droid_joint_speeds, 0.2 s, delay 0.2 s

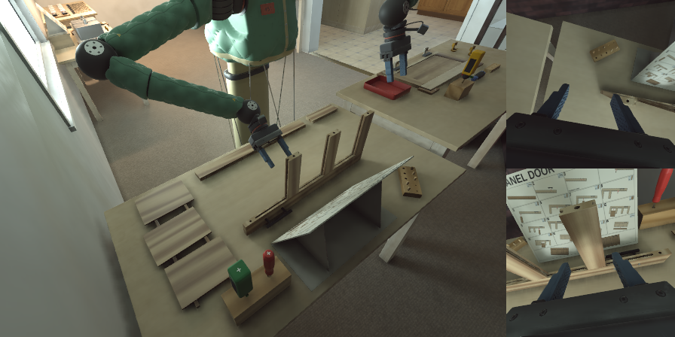R joints 71 76 -107 129 -5 -52 -83, 654 -381 185, 85 3 -53, 3 -100 0, 71. L joints 109 41 -116 122 71 -68 -93, 711 117 354, 39 -1 -92, 2 -100 1, 71. Torso joints 830. Base. Camera 1167 -803 782, -62 37 -69, 57 82 -7

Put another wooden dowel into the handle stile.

[0.01, -0.11, 0.05, 0.10, 0.17, -0.22, 0.01, 0.72, 0.00, 0.00, 0.00, 0.00, 0.00, 0.00, 0.00, 0.36, 0.000, 0.000, 0.000, 0.00]
